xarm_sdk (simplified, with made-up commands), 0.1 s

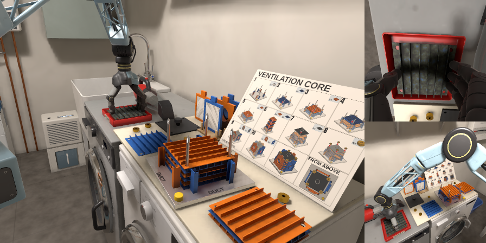R 746 378 48, 1 -1 -100, 95 -31 1, 114, tips 0 -70 176, 30 66 178, 0 67 178, -30 67 178. Base. Camera 92 -519 402, 71 60 -36, 65 -76 3
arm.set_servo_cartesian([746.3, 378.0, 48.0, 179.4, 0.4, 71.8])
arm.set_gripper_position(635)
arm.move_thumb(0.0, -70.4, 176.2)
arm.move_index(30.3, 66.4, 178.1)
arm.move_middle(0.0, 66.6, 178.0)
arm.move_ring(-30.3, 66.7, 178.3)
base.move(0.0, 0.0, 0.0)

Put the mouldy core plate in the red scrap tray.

arm.set_servo_cartesian([746.4, 378.2, 45.8, 179.4, 0.4, 71.8])
arm.set_gripper_position(553)
arm.move_thumb(0.0, -54.3, 177.4)
arm.move_index(30.3, 57.1, 178.8)
arm.move_middle(0.0, 57.3, 178.6)
arm.move_ring(-30.3, 58.5, 178.9)
base.move(0.1, -0.1, 0.0)
